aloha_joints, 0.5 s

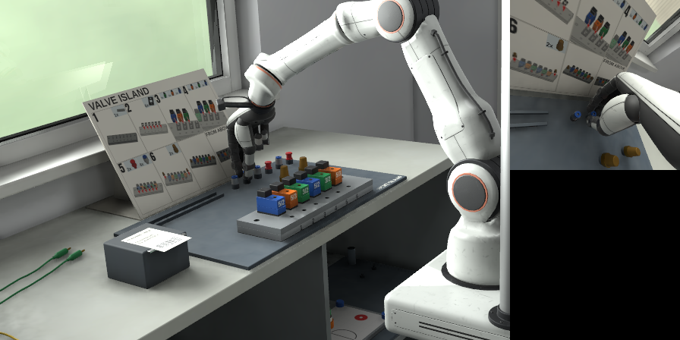R joints 7 23 94 -36 36 33, 743 -114 42, 1 0 -100, 87 -50 1, 8, tips 22 51 176, 34 79 178, 9 81 178, -14 57 86, -30 57 77. Torso joints 403. Base. Camera -564 1422 656, 61 -74 -29, -78 -62 -8
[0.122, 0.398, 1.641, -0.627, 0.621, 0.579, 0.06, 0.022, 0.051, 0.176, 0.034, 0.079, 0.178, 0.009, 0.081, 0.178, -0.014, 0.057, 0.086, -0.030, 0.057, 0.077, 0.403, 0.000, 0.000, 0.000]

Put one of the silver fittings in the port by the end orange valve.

[0.120, 0.355, 1.596, -0.600, 0.716, 0.493, 0.00, 0.022, 0.059, 0.174, 0.033, 0.074, 0.176, 0.009, 0.076, 0.176, -0.014, 0.058, 0.081, -0.030, 0.059, 0.073, 0.403, 0.000, 0.000, 0.000]
